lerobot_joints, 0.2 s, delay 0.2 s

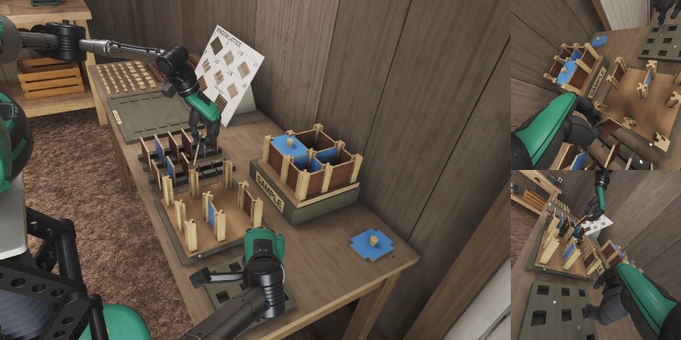R joints 30 75 -54 99 134 -35 -81, 442 -254 112, 18 29 -94, 46 82 35, 19, tips 15 23 125, 15 71 125, 6 43 74, -10 41 66, -21 39 59. L joints 66 46 -71 106 61 -73 26, 474 114 184, -17 13 -98, -83 51 21, 1, tips 15 -39 125, 24 -55 126, 7 -55 125, -10 -43 56, -22 -42 51. Torso joints 363. Base. Camera 190 -638 703, 42 67 -61, 87 -48 6
{"right_j1.pos": 30.3, "right_j2.pos": 74.5, "right_j3.pos": -54.1, "right_j4.pos": 99.0, "right_j5.pos": 134.1, "right_j6.pos": -34.6, "right_j7.pos": -80.5, "right_grip.pos": 20, "right_thumb_x.pos": 15.0, "right_thumb_y.pos": 23.0, "right_thumb_z.pos": 124.5, "right_index_x.pos": 14.8, "right_index_y.pos": 70.6, "right_index_z.pos": 125.1, "right_middle_x.pos": 5.9, "right_middle_y.pos": 43.4, "right_middle_z.pos": 74.3, "right_ring_x.pos": -10.1, "right_ring_y.pos": 40.7, "right_ring_z.pos": 65.6, "right_little_x.pos": -21.1, "right_little_y.pos": 39.5, "right_little_z.pos": 59.3, "left_j1.pos": 65.9, "left_j2.pos": 45.9, "left_j3.pos": -70.9, "left_j4.pos": 106.1, "left_j5.pos": 61.4, "left_j6.pos": -73.1, "left_j7.pos": 25.7, "left_grip.pos": 1, "left_thumb_x.pos": 15.1, "left_thumb_y.pos": -38.6, "left_thumb_z.pos": 124.6, "left_index_x.pos": 24.0, "left_index_y.pos": -54.8, "left_index_z.pos": 125.5, "left_middle_x.pos": 7.0, "left_middle_y.pos": -54.7, "left_middle_z.pos": 125.4, "left_ring_x.pos": -10.1, "left_ring_y.pos": -43.2, "left_ring_z.pos": 55.5, "left_little_x.pos": -21.8, "left_little_y.pos": -41.7, "left_little_z.pos": 50.6, "t1.pos": 362.7, "forward.pos": 0.0, "left.pos": 0.0, "turn_left.pos": 0.0}

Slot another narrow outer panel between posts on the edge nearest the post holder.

{"right_j1.pos": 30.4, "right_j2.pos": 74.7, "right_j3.pos": -54.0, "right_j4.pos": 99.2, "right_j5.pos": 134.2, "right_j6.pos": -34.6, "right_j7.pos": -80.4, "right_grip.pos": 20, "right_thumb_x.pos": 15.1, "right_thumb_y.pos": 23.1, "right_thumb_z.pos": 124.5, "right_index_x.pos": 14.7, "right_index_y.pos": 70.6, "right_index_z.pos": 125.4, "right_middle_x.pos": 5.7, "right_middle_y.pos": 43.6, "right_middle_z.pos": 74.6, "right_ring_x.pos": -10.1, "right_ring_y.pos": 40.6, "right_ring_z.pos": 65.6, "right_little_x.pos": -21.6, "right_little_y.pos": 39.5, "right_little_z.pos": 58.8, "left_j1.pos": 70.6, "left_j2.pos": 33.2, "left_j3.pos": -75.1, "left_j4.pos": 99.7, "left_j5.pos": 67.0, "left_j6.pos": -78.9, "left_j7.pos": 15.1, "left_grip.pos": 0, "left_thumb_x.pos": 16.8, "left_thumb_y.pos": -53.5, "left_thumb_z.pos": 119.3, "left_index_x.pos": 22.6, "left_index_y.pos": -48.1, "left_index_z.pos": 122.7, "left_middle_x.pos": 6.0, "left_middle_y.pos": -46.8, "left_middle_z.pos": 121.6, "left_ring_x.pos": -10.2, "left_ring_y.pos": -43.6, "left_ring_z.pos": 55.3, "left_little_x.pos": -21.4, "left_little_y.pos": -41.7, "left_little_z.pos": 50.6, "t1.pos": 361.2, "forward.pos": -0.1, "left.pos": 0.0, "turn_left.pos": 0.0}
